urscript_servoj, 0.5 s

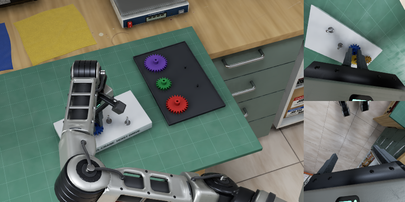R joints 152 11 -123 71 -30 100 -133, 398 -65 279, 0 0 -100, 0 100 0, 110. L joints 52 136 -63 102 -64 84 -132, 136 597 66, 0 0 -100, -97 22 0, 15. Torso joints 229. Base. Camera -393 126 1088, 52 30 -80, 49 -87 0
servoj([2.6518, 0.1928, -2.1483, 1.2470, -0.5157, 1.7379, -2.3253]) # right
rq_move(0) # right
servoj([0.9152, 2.3782, -1.1029, 1.7776, -1.1240, 1.4635, -2.3116]) # left
rq_move(220) # left
set_torso([0.229])
set_base([0.000, 0.000, 0.0000])

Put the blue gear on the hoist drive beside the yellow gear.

servoj([2.6513, 0.1915, -2.1482, 1.2457, -0.5156, 1.7383, -2.3252]) # right
servoj([0.9216, 2.3711, -1.1336, 1.7891, -1.1368, 1.4355, -2.3071]) # left
rq_move(255) # left
set_base([0.000, 0.000, 0.0001])
